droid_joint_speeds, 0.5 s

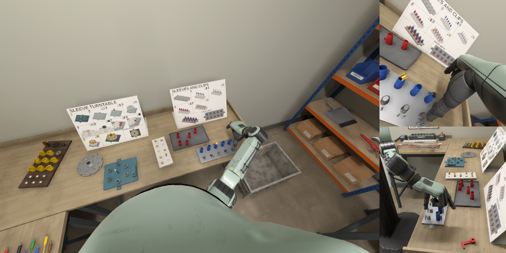R joints 56 25 77 36 -75 -54, 537 -446 98, 14 -1 -99, 99 -6 14, 81, tips 20 -13 147, 20 123 149, 8 51 92, -13 48 80. Torso joints 761. Base. Head -17 52. Camera 102 -22 884, 59 -18 -79, -29 -96 0

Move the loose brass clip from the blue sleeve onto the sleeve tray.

[-0.01, 0.03, -0.01, 0.01, -0.09, -0.08, 0.50, -0.002, 0.035, 0.002, -0.001, -0.039, 0.003, 0.000, 0.000, 0.000, 0.000, 0.000, 0.000, 0.000, 0.000, 0.000, 0.000, 0.00, 0.00]
